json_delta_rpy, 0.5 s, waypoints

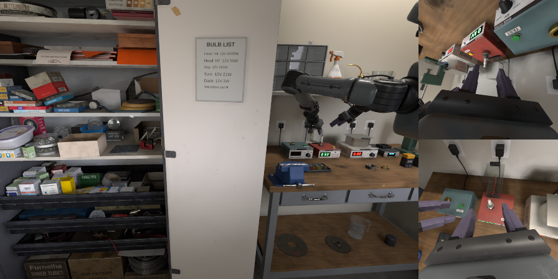R 625 -35 129, 67 23 -71, 33 -94 0, 60. L 620 97 80, 45 -55 -70, 77 64 0, 40. Base. Camera -651 921 434, 95 -8 -30, -8 -100 1

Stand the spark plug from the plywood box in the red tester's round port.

{"done": true}
